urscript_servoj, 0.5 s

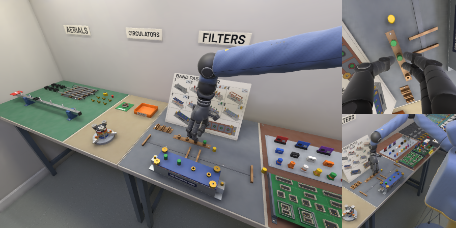R joints 111 12 -112 99 -67 22 25, 720 85 54, -7 5 -100, -87 48 9, 18, tips 0 -21 176, 15 19 178, -15 19 178. Torso joints 594. Camera 140 26 576, 78 27 -57, 32 -95 0
servoj([1.9422, 0.2164, -1.9527, 1.7244, -1.1743, 0.3844, 0.4432])
rq_move(225)
set_thumb([0.000, -0.021, 0.176])
set_index([0.015, 0.019, 0.178])
set_middle([-0.015, 0.019, 0.178])
set_torso([0.594])

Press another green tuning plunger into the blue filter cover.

servoj([1.9204, 0.2147, -1.9606, 1.7228, -1.1646, 0.3600, 0.4420])
